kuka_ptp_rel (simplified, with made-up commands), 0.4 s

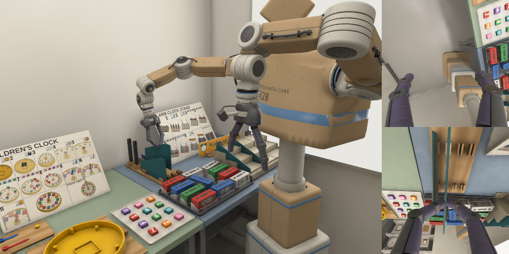R joints 97 50 -128 56 -68 41 -99, 396 -468 172, -9 32 -94, -96 -29 -1, 0, tips 0 -7 145, 0 7 146. L joints 118 23 -101 105 -83 25 -98, 368 179 338, 0 0 -100, 0 -100 0, 126, tips 0 75 146, 0 -74 147. Torso joints 670. Base. Camera 812 748 636, -42 -86 -29, -89 45 -3

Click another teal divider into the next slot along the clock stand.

R: PTP_REL {A1 11.60, A2 1.11, A3 -0.06, A4 1.79, A5 -10.82, A6 1.36, A7 3.09}
L: PTP_REL {A1 -0.01, A2 -0.09, A3 -0.03, A4 -0.13, A5 -0.01, A6 0.02, A7 -0.05}
